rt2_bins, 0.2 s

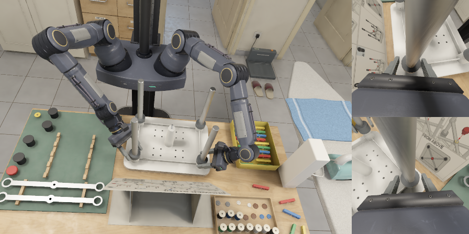R 543 4 76, 45 55 -70, 78 -63 0, 60. L 555 306 75, -18 -68 -71, -97 25 0, 59. Base. Camera 1086 65 1061, -61 10 -79, 0 99 13

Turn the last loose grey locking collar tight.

0 128 129 128 128 128 177 115 128 127 128 127 128 178 117 128 128 128
